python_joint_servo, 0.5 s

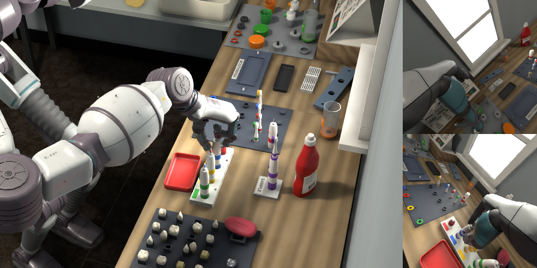R joints 117 33 -93 122 53 -62 50, 623 92 99, 0 -1 -100, 69 72 0, 16, tips 22 32 153, 23 82 155, 9 56 81. L joints 20 66 56 113 77 -97 3, 513 652 318, 0 0 -100, -100 0 0, 119, tips 21 13 152, 30 -130 154, 6 -130 154. Torso joints 290. Camera 1278 -934 1269, -41 60 -68, 83 55 -2
right.servo_j([2.049, 0.582, -1.618, 2.123, 0.920, -1.078, 0.869])
right.gripper.move(0.016)
right.move_thumb(0.022, 0.032, 0.153)
right.move_index(0.023, 0.082, 0.155)
right.move_middle(0.009, 0.056, 0.081)
left.servo_j([0.355, 1.145, 0.976, 1.978, 1.343, -1.687, 0.047])
left.gripper.move(0.119)
left.move_thumb(0.021, 0.013, 0.152)
left.move_index(0.030, -0.130, 0.154)
left.move_middle(0.006, -0.130, 0.154)
torso.move(0.290)

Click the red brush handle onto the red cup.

right.servo_j([2.066, 0.583, -1.601, 2.129, 0.949, -1.093, 0.863])
right.move_thumb(0.021, 0.033, 0.153)
right.move_index(0.023, 0.084, 0.155)
right.move_middle(0.009, 0.054, 0.092)
